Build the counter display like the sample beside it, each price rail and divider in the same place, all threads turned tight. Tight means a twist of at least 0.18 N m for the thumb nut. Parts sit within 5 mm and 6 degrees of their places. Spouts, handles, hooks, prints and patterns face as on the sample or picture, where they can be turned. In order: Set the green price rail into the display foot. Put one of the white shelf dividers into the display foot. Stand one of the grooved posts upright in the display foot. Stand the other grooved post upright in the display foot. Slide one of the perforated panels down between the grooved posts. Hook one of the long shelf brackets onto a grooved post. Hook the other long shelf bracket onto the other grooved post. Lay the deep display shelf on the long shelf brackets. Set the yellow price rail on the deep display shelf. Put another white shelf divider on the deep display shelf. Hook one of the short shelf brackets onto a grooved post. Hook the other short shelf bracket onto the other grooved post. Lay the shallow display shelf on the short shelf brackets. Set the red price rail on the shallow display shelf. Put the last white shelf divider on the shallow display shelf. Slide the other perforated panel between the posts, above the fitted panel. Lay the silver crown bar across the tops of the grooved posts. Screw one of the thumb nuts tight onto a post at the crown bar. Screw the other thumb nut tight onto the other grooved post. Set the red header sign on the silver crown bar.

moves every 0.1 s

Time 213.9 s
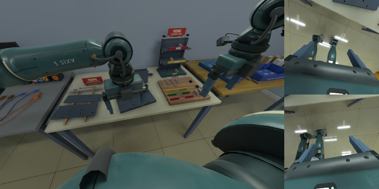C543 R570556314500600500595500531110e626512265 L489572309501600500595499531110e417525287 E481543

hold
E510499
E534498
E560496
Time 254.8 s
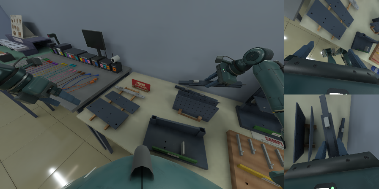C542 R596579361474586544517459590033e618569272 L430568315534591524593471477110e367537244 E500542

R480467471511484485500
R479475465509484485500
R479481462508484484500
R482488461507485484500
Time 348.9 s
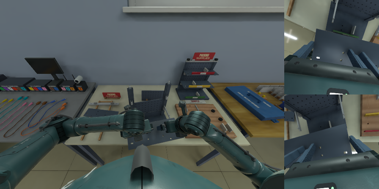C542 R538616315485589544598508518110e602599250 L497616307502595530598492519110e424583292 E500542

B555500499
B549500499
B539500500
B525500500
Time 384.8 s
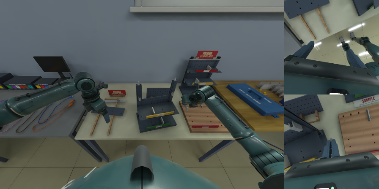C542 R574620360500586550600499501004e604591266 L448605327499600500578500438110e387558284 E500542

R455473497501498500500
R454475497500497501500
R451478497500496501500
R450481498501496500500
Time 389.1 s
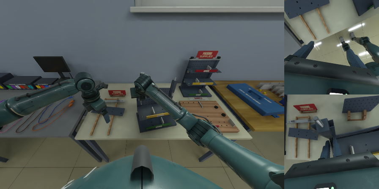C542 R499606361492587549598498519015e560588293 L448606327499600500578500438110e387558284 E500542

hold
hold
hold
hold
R501492495
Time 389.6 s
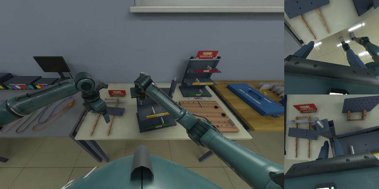C542 R500606361492587549598498519020e559588293 L448606327499600500578500438110e387558284 E500542

R502484491500500500504
R504483491
R506487493
R515494497
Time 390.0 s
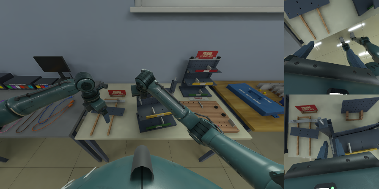C542 R502599357492587549598498519024e561587293 L448606327499600500578500438110e387558284 E500542

R526500502
R539506505499501499500
R548509507
R552512508499501498500
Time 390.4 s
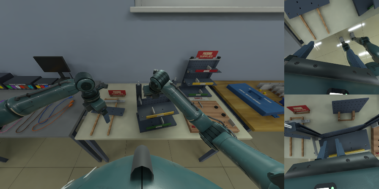C542 R520602359493587548598498518024e572589290 L448606327500600500578500438110e387558284 E500542

R553514507
R553517506
R552518506500500499500
R551520505e534499481
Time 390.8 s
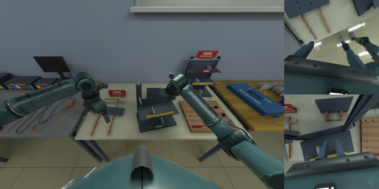C542 R543609362495588548598496518024e587591282 L448606327499600500578500438110e387558284 E500542

R551522504499501499500e533499480
R551524503
R550524502500501500500
R549524501
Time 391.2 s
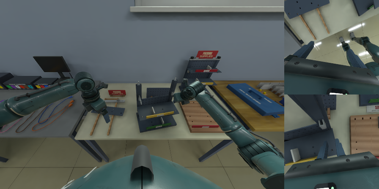C542 R565620362496588548599496516024e600590273 L448605327499600500578500438110e387558284 E500542

R550524500500502500500
R550523501500503500500
R550523501501503501500
R551522500501503501500
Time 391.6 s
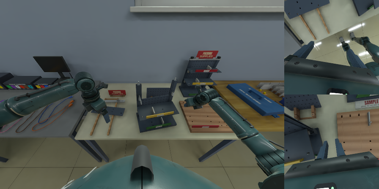C542 R587630362497588548599497513024e608589264 L448605327500600500578500438110e387558284 E500542

R552521500500503501500
R552519501500504501500
R552518501501505501500
R553517500501505500500
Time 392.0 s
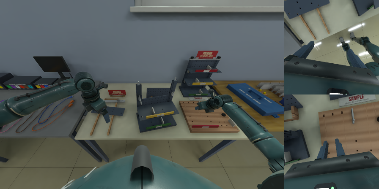C542 R610638361498587549600498506024e613587260 L448605327499600500578500438110e387558284 E500542

R552516500501505500500
R549514501500505501500
R543513501500505501500
R532510500
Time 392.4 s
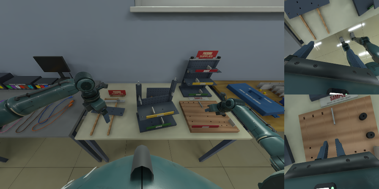C542 R631645361501587549600499499024e614585261 L448605327499600500578500438110e387558284 E500542

R521506500500502499500
R510502500
hold
R500500500
hold
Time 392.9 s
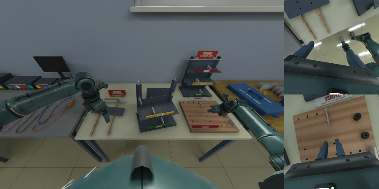C542 R635646361502587549600498498024e614584262 L448605327499600500578500438110e387558284 E500542

B502500500
B510500500
B524500500
B539500500
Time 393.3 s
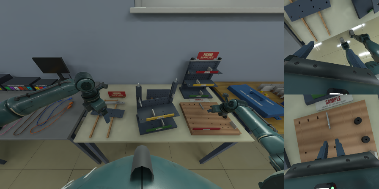C542 R635645361502587549600498498024e614585261 L448605327499600500578501438110e387558283 E500542

B549500501
B553500501
B550500501
B541500500
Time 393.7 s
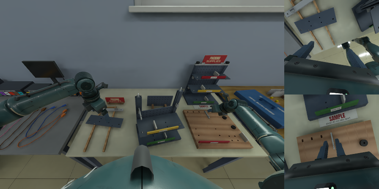C542 R634646360502587549600498498024e614584259 L448606327499600500578500438110e387558281 E500542

B526500500
B510500500
hold
hold
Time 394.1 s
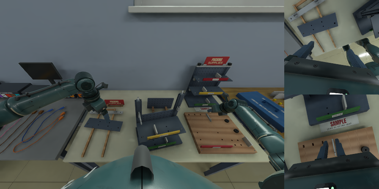C542 R634645361502587549600498498024e614584263 L448605327499600500578500438110e387558285 E500542

hold
hold
hold
hold
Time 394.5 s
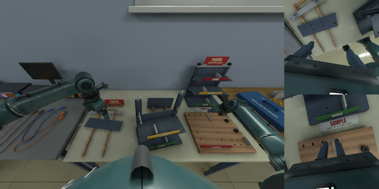C542 R634646361502587549600498498024e614584262 L448605327499600500578500438110e387558284 E500542

R500497501
R501495501501500501500
R501499501
R500505501500500500500
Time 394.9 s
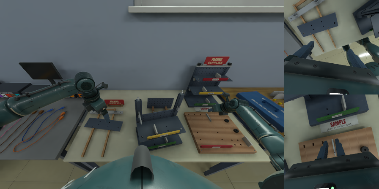C542 R635645361502587550600499498024e614584262 L448605327499600500578500438110e387558284 E500542

R499505501
hold
hold
hold
hold
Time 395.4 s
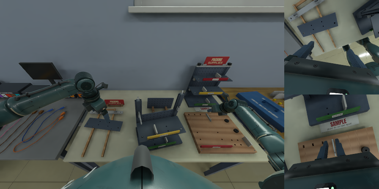C542 R635646361502587550600499498024e613585263 L448605327499600500578500438110e387558284 E500542

R500509500
R501518500
R500524500
R500524500
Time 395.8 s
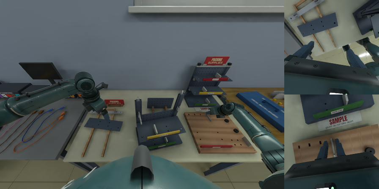C542 R635654361502587549600499498024e611586265 L448605327499600500578500438110e387558284 E500542

R499519500
R500513500
R500507500
hold
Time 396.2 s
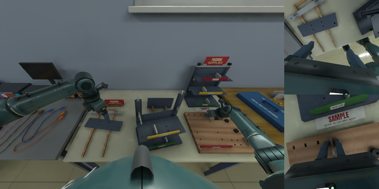C542 R635659361502587549600499498024e608588267 L448605327499600500578500438110e387558284 E500542

hold
R500500500500500500476
hold
hold
hold
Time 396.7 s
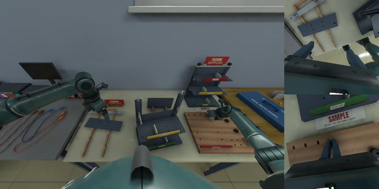C542 R635659361502587549600499498005e608588267 L448605327499600500578500438110e387558284 E500542

hold
hold
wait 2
R500491500
R500482500
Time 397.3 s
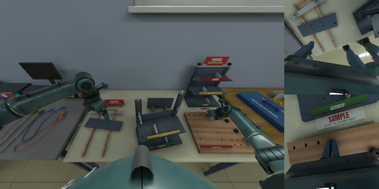C542 R634657361502587550600499498004e609587266 L448605327499600500578500438110e387558284 E500542

R500478499
R498478498500499500500
R492477494500497501500
R484477488500496501500
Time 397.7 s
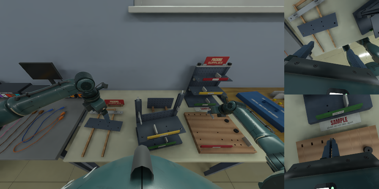C542 R633648360501587550600499500004e613586261 L448605327499600500578500438110e387558284 E500542

R475475483500495501500
R468472479500495502500
R464470479500495502500
R462470480500495501500
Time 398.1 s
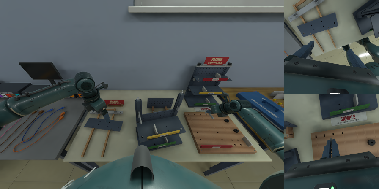C542 R620635352496586550600501507004e620583250 L448605327499600500578500438110e387558284 E500542

R461471481500496501500
R460472483
R460471485500498501500
R459471486
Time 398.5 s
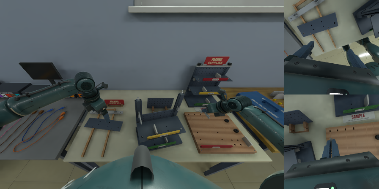C542 R603622345493586550599502511004e623580244 L448605327499600500578500438110e387558284 E500542

R459472486500498500500
R459473488500498500500
R458473489500498500500
R458472490500498499500
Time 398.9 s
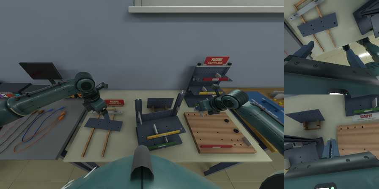C542 R585610340492586550599501514004e622580247 L448605327499600500578500438110e387558284 E500542

R458472491500498499500
R458473492500497500500
R461477493500497500500
R466481495500498499500
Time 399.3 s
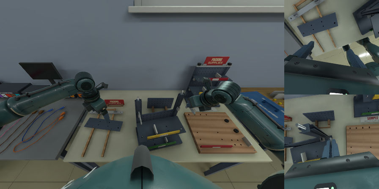C542 R566598337491586550599500517004e616583259 L448605327499600500578500438110e387558284 E500542

R475488497
R483494499500499500500
R492498500
hold
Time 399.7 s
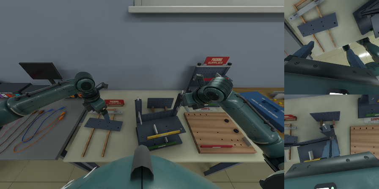C542 R558595337491586550598500519004e612585265 L448605327499600500578500438110e387558284 E500542

hold
hold
hold
R499504504501500500500
R498508507501499500500
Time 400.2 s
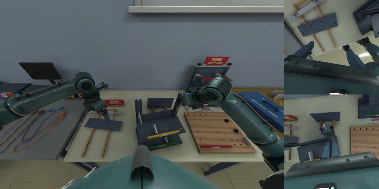C542 R558596338490586551598500519004e612585265 L448605327499600500578500438110e387558284 E500542

R498510506
R499510502
R500510500
R500508500
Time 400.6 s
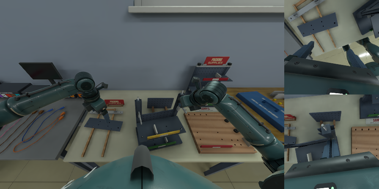C542 R558600339490585551598500520004e611586264 L448605327499600500578500438110e387558284 E500542

R500505500
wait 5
R500500499
hold
hold
R500504499
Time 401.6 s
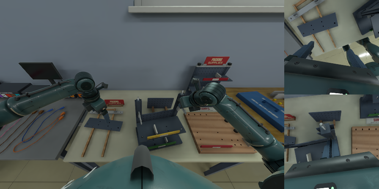C542 R558601339490586551598500519004e611587263 L448605327499600500578500438110e387558284 E500542

R500507499
R500509499
R501509499
R501509499
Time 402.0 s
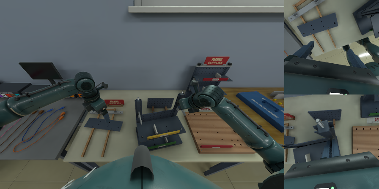C542 R558604339490585551598500519004e611587262 L448605327499600500578500438110e387558284 E500542

R500508499
R500505499
hold
R500502499
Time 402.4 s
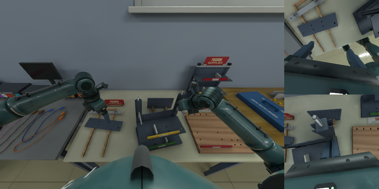C542 R558606339490585552598499519004e612588261 L448605327499600500578500438110e387558284 E500542

R500501499
hold
hold
R500500499500500500516
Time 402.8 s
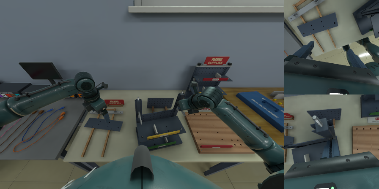C542 R558606339490585551598499519004e612588261 L448605327499600500578500438110e387558284 E500542

hold
hold
R500500500
hold
hold
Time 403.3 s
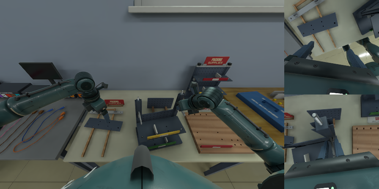C542 R558606339490585551598500519020e612588261 L448605327499600500578500438110e387558284 E500542

R501493496 L498506503500505498496
R502485491 L495512507500510497500
R502476487 L491520512500516495500
R502470485500500502500 L488527516500522492500
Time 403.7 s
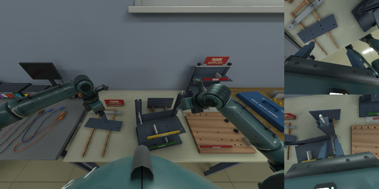C542 R558598334490585551598500519020e613586261 L446612331506600499565496424106e386559282 E500542

R501462485500498507500 L485533519501526491500
R499455487500496512500 L484536521502527491500
R496450492501495516500 L484537521503527490500
R493449497501495519500 L484536521504527490500
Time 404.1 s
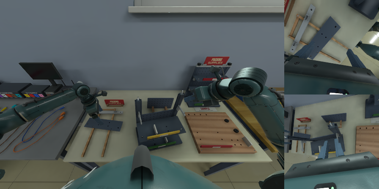C542 R557577330470580552595519525020e616581262 L439628340520598496529490405106e386564280 E500542

R493448499500495519500 L485534520506528490500
R493449499500495518500 L488533518506527490500
R494453499500495516500 L491535513506523492500
R495460499500496514500 L494535509506518494500
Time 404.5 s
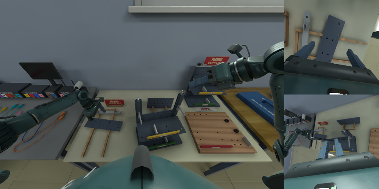C542 R555556329447569549585543531020e616578268 L434643347532595494492496400106e391570282 E500542

R496470500500497511500 L496529505504511496500
R497481500500498508500 L499520502502505498500
R499491500500499504500 L500511501
hold
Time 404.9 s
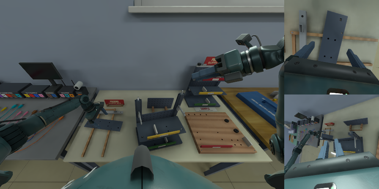C542 R554548329439564548579551534020e614576271 L434650348534594494485499401106e394574283 E500542

R500500500
Re497502502
hold
hold
